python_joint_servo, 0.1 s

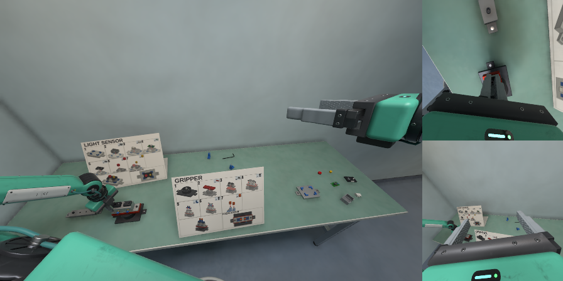R joints 70 38 -21 142 -108 86 45, 437 -102 1507, 64 70 -32, 71 -69 -11, 110. L joints 25 95 -72 109 -104 44 108, 318 579 935, 1 0 -100, 100 -5 1, 8. Torso joints 835. Base. Head 15 40. Camera 137 25 1637, 74 20 -64, 26 -96 0
right.servo_j([1.213, 0.658, -0.361, 2.475, -1.877, 1.497, 0.793])
right.gripper.move(0.110)
left.servo_j([0.438, 1.660, -1.260, 1.905, -1.808, 0.766, 1.879])
left.gripper.move(0.008)
torso.move(0.835)
base.move(0.000, 0.000, 0.000)
head.move(0.267, 0.690)

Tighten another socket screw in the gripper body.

left.servo_j([0.439, 1.662, -1.261, 1.906, -1.806, 0.766, 1.983])
left.gripper.move(0.000)
